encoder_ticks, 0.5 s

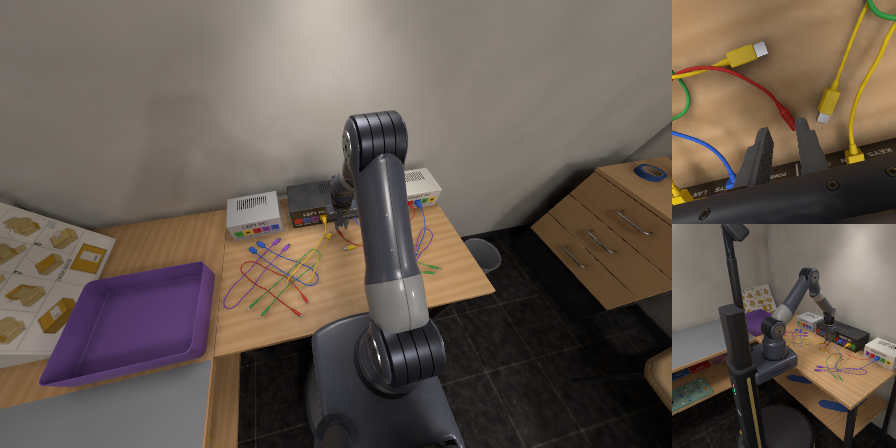R joints -1 54 85 -1 41 1, 534 9 50, 0 -1 -100, -1 100 -1, 25. Torso joints 552. Base. Head -12 53. Camera 15 139 770, 59 -12 -80, -20 -98 0
2034,2658,3021,2041,2512,2059,25,552,0,0,2048,1916,2647

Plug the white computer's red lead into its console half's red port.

2037,2651,3000,2051,2543,2048,45,552,0,0,2048,1916,2647
